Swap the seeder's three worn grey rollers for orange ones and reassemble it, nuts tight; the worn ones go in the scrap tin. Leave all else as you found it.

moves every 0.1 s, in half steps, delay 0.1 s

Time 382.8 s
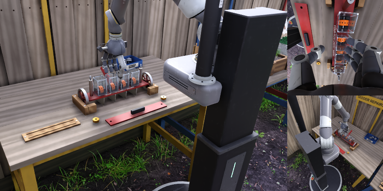C528 R469634564499600501441498581065t500455676i530543678m500543678r470543678e501494503

R579508432e539464476
R577516433e535472480
R572530436e524482493
R562550442e501500511
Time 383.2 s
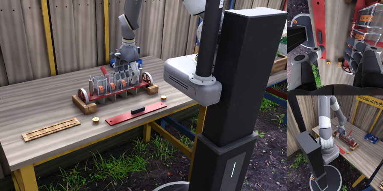C528 R486637549499600501441498581065t500455676i530543678m500543678r470543678e509486499

R548572450497502499500
R536580461
R524570473
R518560478
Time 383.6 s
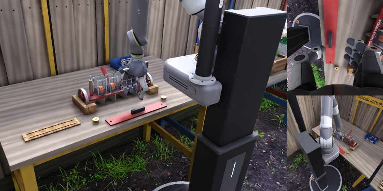C528 R495652539500600501442499581065t500455676i530543678m500543678r470543678e507488506

R512552481
R509542488498502501500e500526578
R506522494e503516546
Re505504520
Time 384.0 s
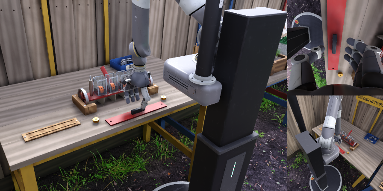C528 R498662536500600500442500582065t500455676i530543678m500543678r470543678e505495523

R499498498500500500500
hold
hold
R500512500t500503500i500496500m500496500r500497500e479514484
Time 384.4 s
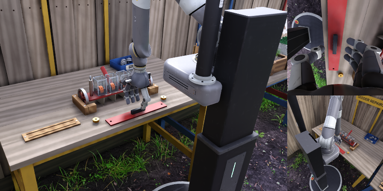C528 R498662535499600500442500582065t500455676i530543678m500543678r470543678e505495525

R501524502t500512500i500488500m500488500r500488500e463526471
R499530503i500488500m500488500e456532467
R499530503t500512500i500489500m500489500r500488500e459534468
R499526503501500502500t500505500r500495500e464532472
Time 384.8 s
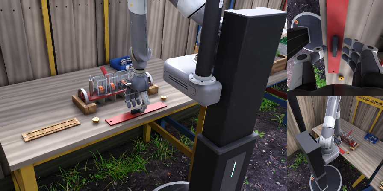C528 R498668536500600500442500582045t500464676i530533678m500532678r470533678e498500521

R498516501t500505500r500496500
Rt500503499i500498499m500498499
Rt500502500i500499500m500499500
Rt500503499i500498499m500498499r500498499
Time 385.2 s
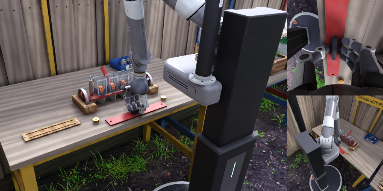C528 R498671536499600500442499582035t500469675i530528678m500527678r470528678e493504518

Rt500503500i500496500m500496500r500496500
Rt500504500i500495500m500495500r500496500
Rr500496500
Rt500504500i500495500m500495500r500496500
